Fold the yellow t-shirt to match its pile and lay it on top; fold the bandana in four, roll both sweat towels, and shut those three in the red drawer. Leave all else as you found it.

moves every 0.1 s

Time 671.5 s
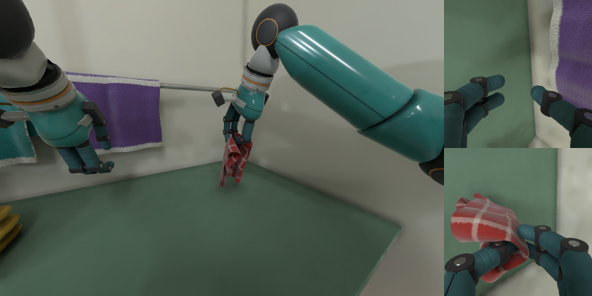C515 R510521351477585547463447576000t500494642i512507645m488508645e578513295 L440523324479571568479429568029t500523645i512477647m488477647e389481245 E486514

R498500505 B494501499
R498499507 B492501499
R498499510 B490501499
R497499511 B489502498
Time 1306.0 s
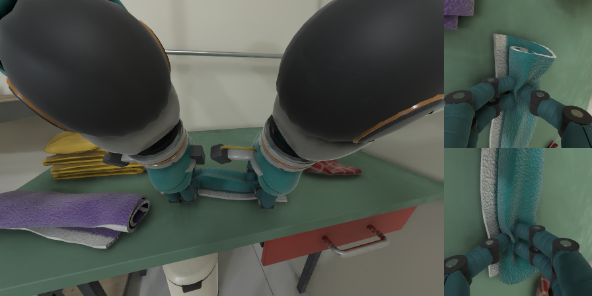C525 R520546313500576565500435576002t500483645i512503647m488502646e590479285 L485545313500577564500436577002t500510645i512490645m488491646e434447284 E500524

hold
hold
hold
R500500498 L500499498
R500499496 L500498496
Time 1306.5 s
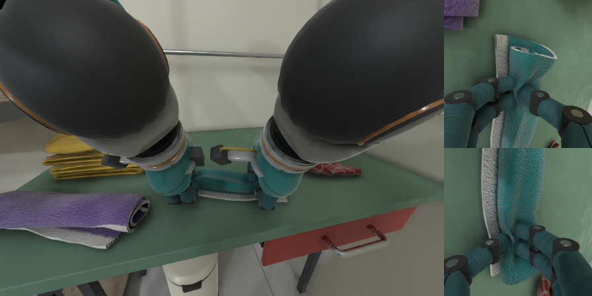C525 R520546312500576565500435576002t500483645i512503647m488502646e590479285 L485545312500577564500436577002t500510645i512490645m488491646e435447284 E500524

R500499495e498497502 L500499495
R500500495e498497502 L500500495
R500501495 L500501495
R500501496 L500500495
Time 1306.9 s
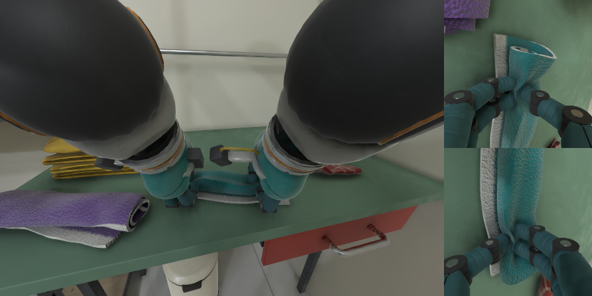C525 R520545310500576565500435576002t500483645i512503647m488502646e590478285 L485545310500577564500436577002t500510645i512490645m488491646e435447284 E500524

R500502495 L500502494
R500503495 L500503495
R500504495 L500503495
R500504496 L500503495
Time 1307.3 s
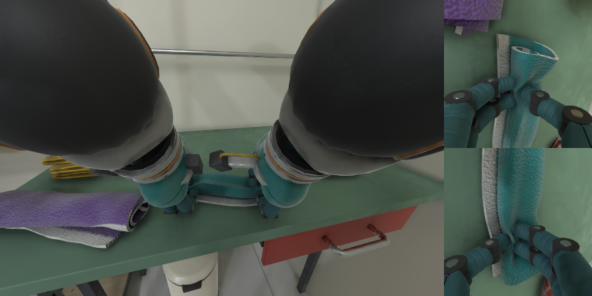C525 R520546308500576565500435576002t500483645i512503647m488502646e589479286 L485546307500577564500436577002t500510645i512490645m488491646e435448285 E500524

hold
hold
L500501500
hold
hold
hold
hold
hold
hold
Li500505498
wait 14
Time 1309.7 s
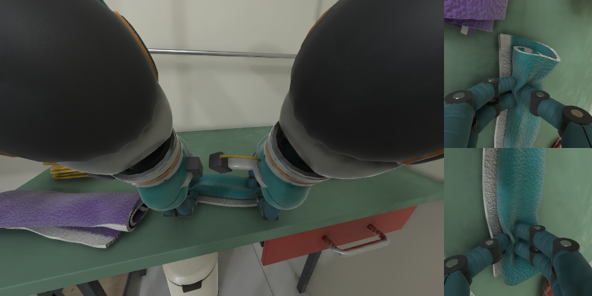C525 R520546308500576565500435576002t500483645i512503648m488502646e589479286 L485546307500577564500436577002t500510645i512490645m488491646e436448285 E500524

R500503494 L500501496
R500504489498500500500t500507497i500496497m500499498 L499501492499500500500t500496497i500501499m500503498
R500504491492500500500t500501499i500508499m500510500 L499500494492500500500t500505500i500495501m500495500
R500502496485500499500t500496500i500515499m500516500 L500498498485500500500t500510501i500490502m500490501
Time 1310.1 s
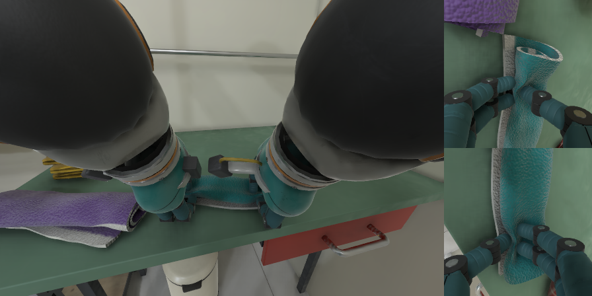C524 R520547304500581559500441581007t500484645i512509647m488508646e590480286 L484546304500582558500442582008t500513644i512488646m488488646e435447285 E500524

R501499500481500499500t500494501i500514499m500516501 L500496501482500500500t500511501i500490501m500490500
R500497500481500500500i500512499m500513501e507484498 L500496501482500501500t500509501
R500496500482500500500i500508499m500509500 L500496501483500500500t500506501i500497500m500497500
R500496501484500500500i500505500m500506500 L501496500484500500500e498487494
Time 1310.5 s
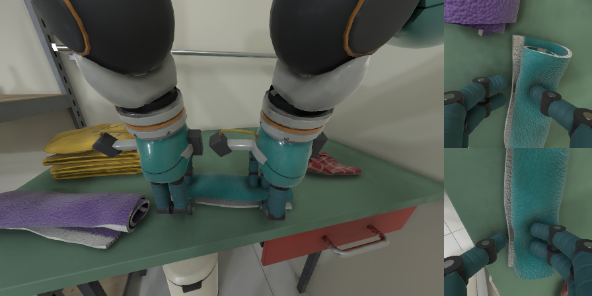C524 R520546304501594535500465594027t500479646i512523646m488522646e592474285 L484545304500594535500465594026t500523646i512480646m488480646e431440281 E500524

R500499500488500501500i500502500 L500498500488500500500e500493497
R500500500493500501500 L501500500493501500500
Ri500499501m500500501 Lm500501500
Rt500501500i500498501 Lt500499499
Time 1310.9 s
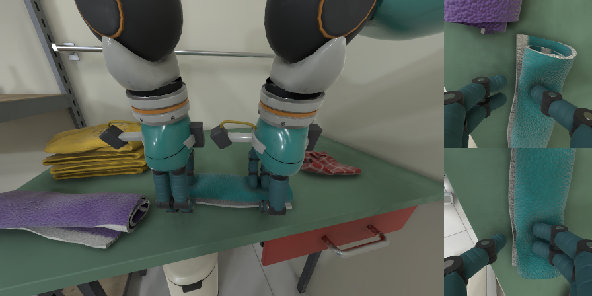C525 R520546303500597526501474597029t500478646i512524647m488524647e593473285 L485545303500597526500474597027t500524646i512480646m488480646e431438281 E500524

Ri500497501m500498501
Ri500496500m500498500 Lt500498499
Rm500498500 Lt500498500
Ri500496499m500498499
Rm500498499
R500501500m500498500 Lt500499500
Ri500498500 Lt500499500
Ri500498500
R500501500m500499500
hold
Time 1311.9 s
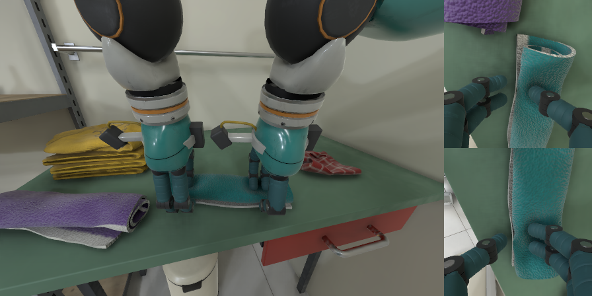C525 R520546304500596526501474596023t500479646i512519647m488520647e593473285 L485545303500597526500474597024t500521645i512480646m488480646e431438281 E500524

R500498500 L500497500
R501492500 L499492500
R501487500 L499487500
R500486500i500501500 L500486500
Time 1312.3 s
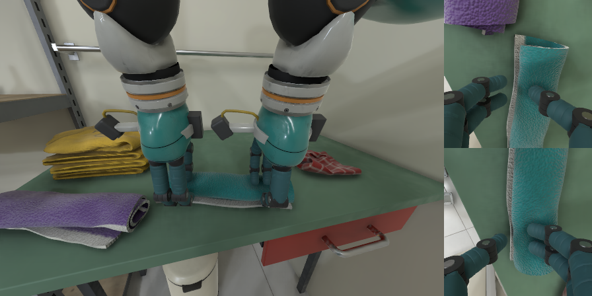C525 R520542303500597526501474597023t500479646i512519647m488520647e593471284 L484541303500597526500474597024t500521645i512480646m488480646e430436279 E500524

R500487500 L500486501
R500487500499500500500 L500486501499500500500
R500486500498500500500 L500486500498500500500
R500486501496500500500 L500487501496499500500
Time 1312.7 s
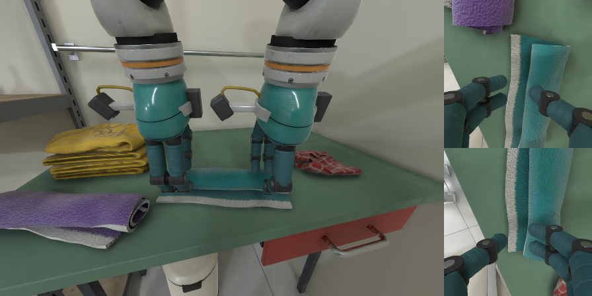C525 R520536303500597524500476597023t500479646i512520647m488520647e594468284 L484535303500597524500476597024t500521645i512480646m488480646e428432277 E500524

R500487501496500499500 L500487501496499500500
R500487501496500499500 L500486501496500500500e498491495
R500486500496500500500 L500486501496500500500e498492495
R500486500496500501500 L500486501496500500500
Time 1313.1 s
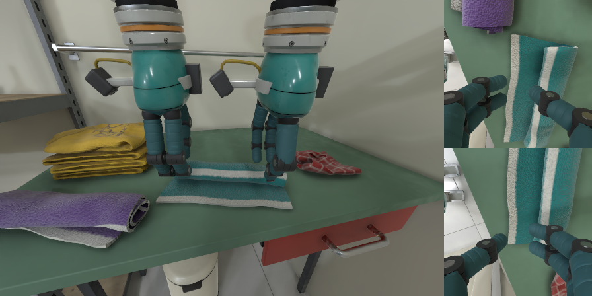C525 R520530304500598518500482598023t500479646i512520647m488520647e593465284 L485529304500598518499482598024t500521645i512480646m488480646e426429275 E500524

R500486500497500500500 L500486501497500500500
R500487500497500500500 L499487500497500501500
R500489501498500500500 L500490500
L500495500499500500500
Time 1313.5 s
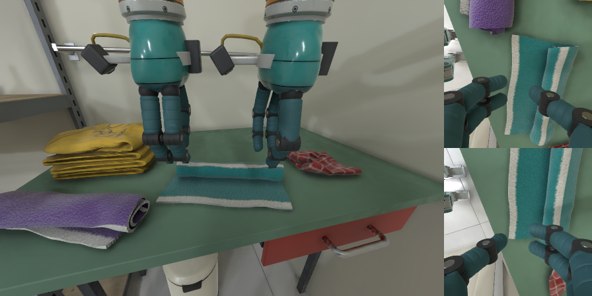C525 R520525304500599515500485599023t500479646i512520647m488520647e594462284 L485524303500599514500486599024t500521645i512480646m488480646e425428274 E500524

hold
hold
hold
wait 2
B496500500
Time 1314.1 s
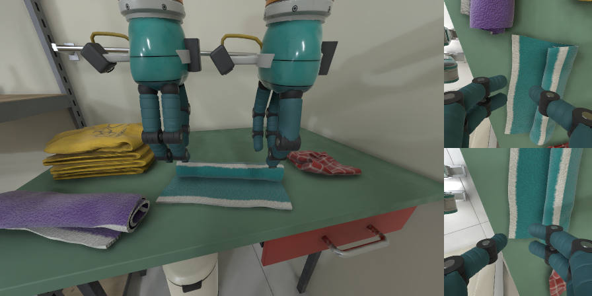C525 R520525304500599514500486599023t500479646i512520647m488520647e594462284 L484524304500599514500486599024t500521645i512480646m488480646e424428274 E500524

B483500500
B468500500
B458500500
B458500499
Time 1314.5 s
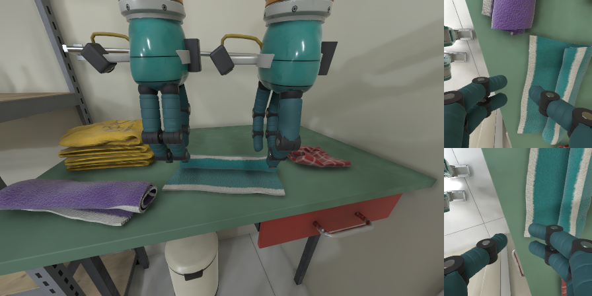C525 R520525304500599514500486599023t500479646i512520647m488520647e594462283 L484524303500599514500486599024t500521645i512480646m488480646e424428274 E500524

B467500499
R500503504499500500500 L500503504 B484500500
hold
hold
